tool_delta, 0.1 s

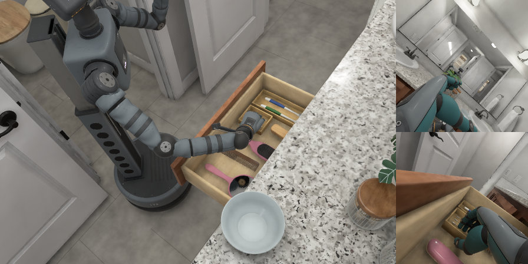R 52 1129 724, 4 95 31, 46 -30 84, 22, tips 15 29 125, 21 65 125, 4 65 125, -12 66 122, -28 68 109. L -153 633 951, -11 -4 -99, -96 28 10, 96, tips 15 12 123, 21 -106 124, 4 -106 125, -13 -107 122, -28 -104 102. Camera 1158, -11 84 53, 99 14 0

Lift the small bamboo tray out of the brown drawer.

R499498504500500500500t500500500i500500500m500500500r500501500l500500500 L500500500500500500500
